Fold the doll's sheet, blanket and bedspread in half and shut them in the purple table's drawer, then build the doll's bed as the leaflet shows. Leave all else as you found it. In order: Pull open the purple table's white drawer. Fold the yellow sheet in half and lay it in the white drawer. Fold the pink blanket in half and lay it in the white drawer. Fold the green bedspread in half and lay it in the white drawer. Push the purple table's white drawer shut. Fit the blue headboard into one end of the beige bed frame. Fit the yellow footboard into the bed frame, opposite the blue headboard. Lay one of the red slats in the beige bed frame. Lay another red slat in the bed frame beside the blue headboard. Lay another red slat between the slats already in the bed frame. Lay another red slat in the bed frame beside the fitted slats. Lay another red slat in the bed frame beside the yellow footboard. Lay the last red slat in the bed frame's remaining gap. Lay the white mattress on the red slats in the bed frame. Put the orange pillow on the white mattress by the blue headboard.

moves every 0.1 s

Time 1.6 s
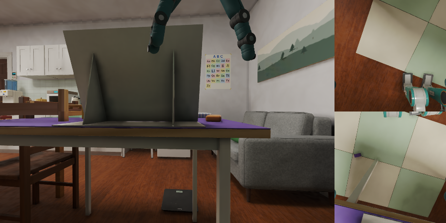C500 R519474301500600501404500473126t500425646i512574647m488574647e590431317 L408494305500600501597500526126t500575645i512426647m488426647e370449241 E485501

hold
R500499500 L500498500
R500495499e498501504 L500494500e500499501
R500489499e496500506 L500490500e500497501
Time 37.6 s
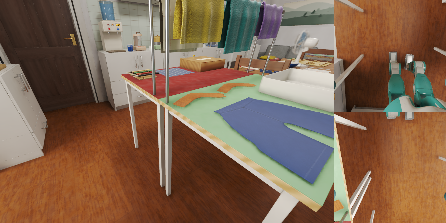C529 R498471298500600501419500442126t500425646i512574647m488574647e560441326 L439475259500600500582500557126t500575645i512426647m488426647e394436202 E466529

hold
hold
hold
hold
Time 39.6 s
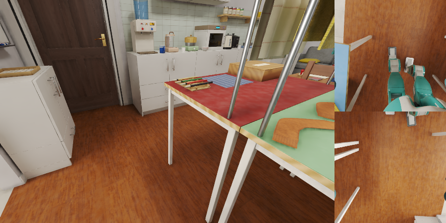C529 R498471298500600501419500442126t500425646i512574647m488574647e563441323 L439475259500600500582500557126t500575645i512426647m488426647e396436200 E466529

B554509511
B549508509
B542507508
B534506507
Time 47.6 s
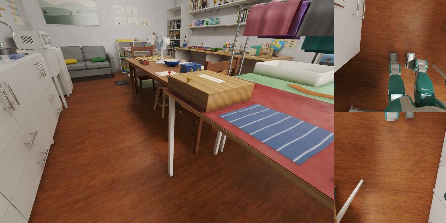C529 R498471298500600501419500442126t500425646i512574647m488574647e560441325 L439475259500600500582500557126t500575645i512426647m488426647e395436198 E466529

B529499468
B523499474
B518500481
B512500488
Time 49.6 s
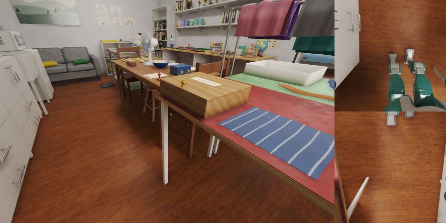C528 R498471298500600501419500442126t500425646i512574647m488574647e561441325 L439475258500600501582500557126t500575645i512426647m488426647e395436201 E466529

B526499500
B529500500
B533500500
B537499500
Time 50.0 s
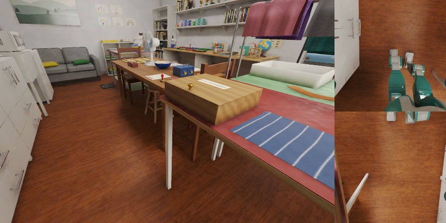C528 R498471298500600501419500442126t500425646i512574647m488574647e561442325 L439475258500600501582500557126t500575645i512426647m488426647e395436200 E466529

B540499501
B542499501
B545499500
B548499500
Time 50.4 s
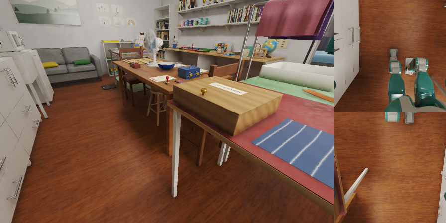C528 R498471298500600501419500442126t500425646i512574647m488574647e562442324 L439475258500600501582500557126t500575645i512426647m488426647e395436200 E466529

B551499500
B554499500
B557498500
B560498500
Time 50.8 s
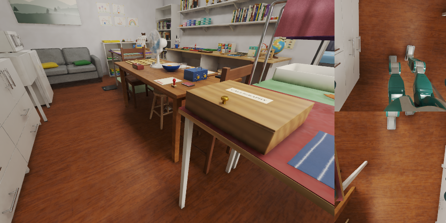C528 R498471298500600501419500442126t500425646i512574647m488574647e560441326 L439475258500600501582500557126t500575645i512426647m488426647e394436202 E466529

B562499501
B563499501
B565499500
B567498500
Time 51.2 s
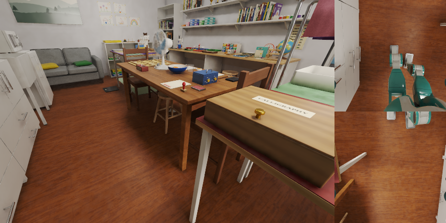C528 R498471298500600501419500442126t500425646i512574647m488574647e562442323 L439475258500600501582500557126t500575645i512426647m488426647e396436199 E466529

B570498500
B571498500
B572499500
B573499501
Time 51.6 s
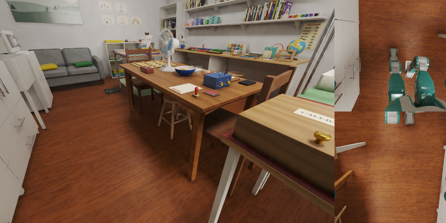C528 R498471298500600501419500442126t500425646i512574647m488574647e562441323 L439475258500600500582500557126t500575645i512426647m488426647e396436199 E466529

B575498501
B576498500
B577498500
B577498500
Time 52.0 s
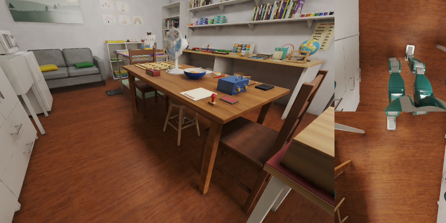C528 R498471298500600501419500442126t500425646i512574647m488574647e563441323 L439475259500600500582500557126t500575645i512426647m488426647e396436198 E466529

B577499501
B576499501
B577498500
B578498500
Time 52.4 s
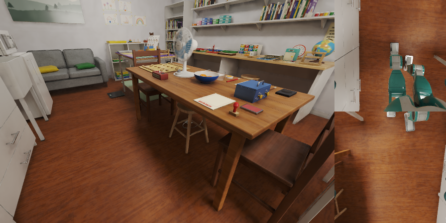C528 R498471298500600501419500442126t500425646i512574647m488574647e563441323 L439475258500600501582500557126t500575645i512426647m488426647e396436198 E466529

B578498500
B577498500
B576498500
B575499501
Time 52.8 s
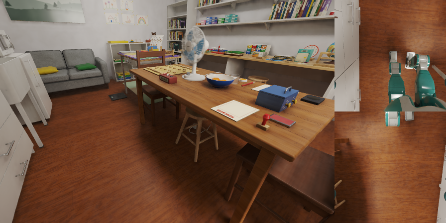C528 R498471298500600501419500442126t500425646i512574647m488574647e563441323 L439475258500600501582500557126t500575645i512426647m488426647e396436198 E466529

B574499501
B573498500
B571498500
B569499500
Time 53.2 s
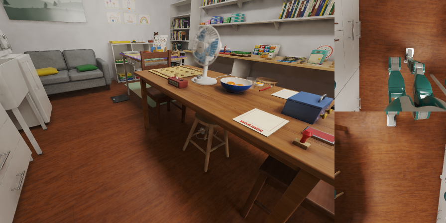C529 R498471298500600501419500442126t500425646i512574647m488574647e562441323 L439475259500600500582500557126t500575645i512426647m488426647e396436198 E466529

B567499501
B566498501
B564498500
B563499500
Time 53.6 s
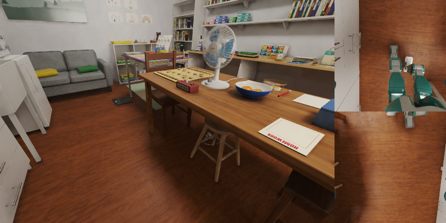C529 R498471298500600501419500442126t500425646i512574647m488574647e562441323 L439475259500600500582500557126t500575645i512426647m488426647e396436199 E466529

B560499500
B558499500
B555499500
B552499500
